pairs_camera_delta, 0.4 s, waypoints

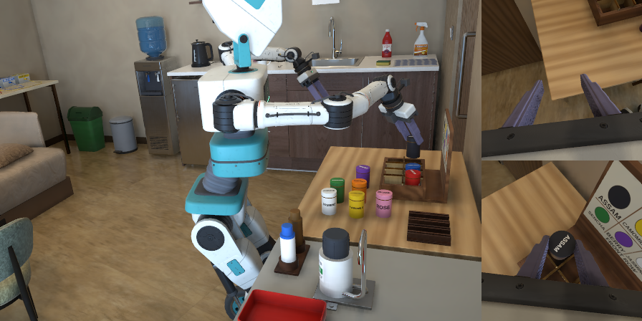R 620 -79 1543, 57 66 49, 41 29 -87, 46. L 373 -243 1849, 57 82 2, -46 34 -82, 70. Base. Camera 1459, -8 -93 -35

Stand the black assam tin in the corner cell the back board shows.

R: position x=+1 y=+12 z=+3 rotation rx=+0.0 ry=-0.1 rz=+0.0 grip=-10 | L: position x=+0 y=+0 z=+0 | base forward=+0 left=+0 turn_left=+0.0
